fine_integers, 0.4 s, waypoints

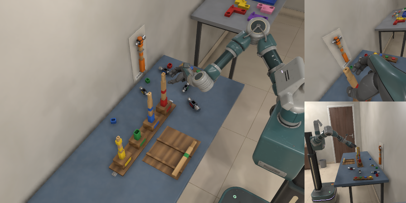R 611 -137 307, 75 27 -61, 34 -94 0, 39, tips 15 20 124, 24 74 126, 7 74 125, -10 40 66, -21 39 60. Base. Camera 77 766 1304, 39 -54 -74, -83 -55 -4
61136,-13695,30707,-26536,-4590,-13028,3874,1550,1997,12425,2387,7373,12559,665,7370,12517,-973,4041,6583,-2138,3856,5970,0,0,0

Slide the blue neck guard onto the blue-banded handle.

61207,-13590,30645,-26555,-4589,-13018,3866,1560,1975,12425,2454,7361,12559,662,7372,12515,-984,4018,6548,-2115,3859,5983,4771,8832,15
